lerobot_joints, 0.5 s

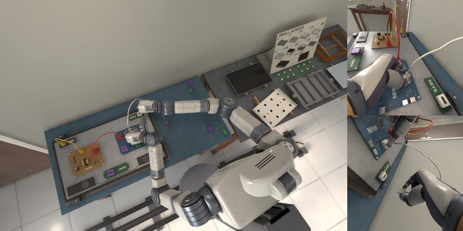R joints 71 -2 -78 67 33 -43 -16, 679 189 134, 73 -5 -68, 13 99 6, 6, tips 15 32 124, 15 62 125, 7 45 62, -10 43 56, -22 42 51. L joints 15 19 -13 112 -23 -92 107, 586 324 71, 66 -5 -75, -8 -100 -1, 4, tips 17 -35 124, 16 -62 125, 6 -45 63, -10 -43 56, -22 -42 51. Torso joints 663. Base. Camera 198 294 1166, 29 -21 -93, -49 -87 4
{"right_j1.pos": 70.9, "right_j2.pos": -2.2, "right_j3.pos": -78.0, "right_j4.pos": 67.3, "right_j5.pos": 32.7, "right_j6.pos": -42.7, "right_j7.pos": -16.3, "right_grip.pos": 6, "right_thumb_x.pos": 15.3, "right_thumb_y.pos": 32.5, "right_thumb_z.pos": 123.7, "right_index_x.pos": 15.4, "right_index_y.pos": 62.0, "right_index_z.pos": 124.9, "right_middle_x.pos": 6.6, "right_middle_y.pos": 44.9, "right_middle_z.pos": 62.2, "right_ring_x.pos": -9.9, "right_ring_y.pos": 43.0, "right_ring_z.pos": 56.1, "right_little_x.pos": -21.8, "right_little_y.pos": 41.7, "right_little_z.pos": 50.8, "left_j1.pos": 15.1, "left_j2.pos": 18.6, "left_j3.pos": -13.4, "left_j4.pos": 112.2, "left_j5.pos": -22.8, "left_j6.pos": -91.8, "left_j7.pos": 107.4, "left_grip.pos": 4, "left_thumb_x.pos": 17.5, "left_thumb_y.pos": -34.6, "left_thumb_z.pos": 123.8, "left_index_x.pos": 15.8, "left_index_y.pos": -61.7, "left_index_z.pos": 124.9, "left_middle_x.pos": 6.5, "left_middle_y.pos": -45.0, "left_middle_z.pos": 62.8, "left_ring_x.pos": -9.9, "left_ring_y.pos": -42.9, "left_ring_z.pos": 56.0, "left_little_x.pos": -22.0, "left_little_y.pos": -42.0, "left_little_z.pos": 50.6, "t1.pos": 663.4, "forward.pos": 0.0, "left.pos": 0.0, "turn_left.pos": 0.0}

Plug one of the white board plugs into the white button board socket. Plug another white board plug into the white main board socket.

{"right_j1.pos": 70.9, "right_j2.pos": -2.5, "right_j3.pos": -78.0, "right_j4.pos": 66.6, "right_j5.pos": 33.1, "right_j6.pos": -42.4, "right_j7.pos": -16.6, "right_grip.pos": 0, "right_thumb_x.pos": 15.9, "right_thumb_y.pos": 40.1, "right_thumb_z.pos": 121.5, "right_index_x.pos": 16.4, "right_index_y.pos": 54.4, "right_index_z.pos": 122.8, "right_middle_x.pos": 6.6, "right_middle_y.pos": 45.0, "right_middle_z.pos": 62.2, "right_ring_x.pos": -10.0, "right_ring_y.pos": 43.2, "right_ring_z.pos": 56.0, "right_little_x.pos": -21.2, "right_little_y.pos": 40.9, "right_little_z.pos": 51.3, "left_j1.pos": 14.4, "left_j2.pos": 18.7, "left_j3.pos": -13.3, "left_j4.pos": 111.5, "left_j5.pos": -22.3, "left_j6.pos": -90.1, "left_j7.pos": 107.6, "left_grip.pos": 0, "left_thumb_x.pos": 17.8, "left_thumb_y.pos": -50.5, "left_thumb_z.pos": 117.8, "left_index_x.pos": 17.9, "left_index_y.pos": -44.7, "left_index_z.pos": 118.9, "left_middle_x.pos": 6.5, "left_middle_y.pos": -45.0, "left_middle_z.pos": 62.7, "left_ring_x.pos": -10.0, "left_ring_y.pos": -43.2, "left_ring_z.pos": 56.0, "left_little_x.pos": -21.6, "left_little_y.pos": -42.0, "left_little_z.pos": 50.5, "t1.pos": 662.7, "forward.pos": 0.0, "left.pos": 0.2, "turn_left.pos": 0.0}
